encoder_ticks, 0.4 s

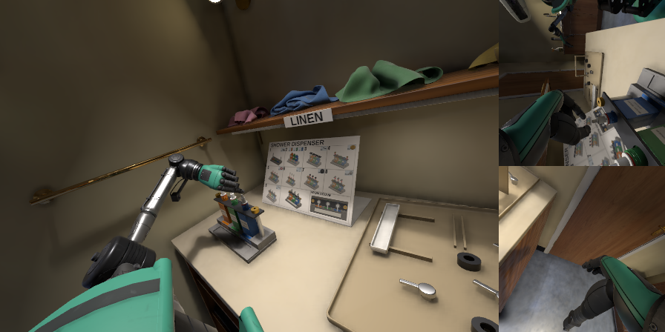R joints 37 54 -10 144 47 -101 46, 448 -217 94, 0 0 -100, 100 1 0, 96, tips 15 -12 123, 21 106 124, 4 106 125, -13 107 122, -28 104 102. L joints 134 116 -85 68 131 -103 -131, 318 661 206, 76 4 -64, -11 99 -6, 4, tips 15 -33 125, 16 -61 126, 6 -43 75, -10 -40 66, -21 -40 59. Torso joints 124. Base. Head 67 9. Camera 175 86 441, 32 91 -27, 88 -39 -27
2464,2667,1935,3683,2580,900,2576,96,15,-12,123,21,106,124,4,106,125,-13,107,122,-28,104,102,3575,3364,1084,2824,3537,881,556,4,15,-33,125,16,-61,126,6,-43,75,-10,-40,66,-21,-40,59,124,0,0,2048,2810,2156

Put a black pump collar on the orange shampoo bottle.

2464,2667,1935,3683,2580,900,2576,96,15,-12,123,21,106,124,4,106,125,-13,107,122,-28,104,102,3575,3364,1084,2824,3537,881,556,96,15,12,123,22,-106,124,6,-102,126,-10,-41,65,-21,-39,58,124,0,0,2048,2809,2156
